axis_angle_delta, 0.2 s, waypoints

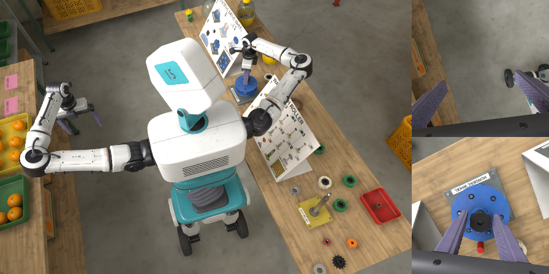R 500 -378 117, 0 0 -100, 88 -48 0, 47. L 355 455 239, 0 0 -100, 0 -100 0, 128. Base. Camera -511 79 1313, 51 -10 -85, -28 -96 -5

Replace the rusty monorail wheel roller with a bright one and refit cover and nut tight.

right position: -0.1 -0.1 0.0; rotation: 0.00 0.00 1.00 28.0
left position: 0.0 0.0 0.0
base: 0.0 0.0 0.0
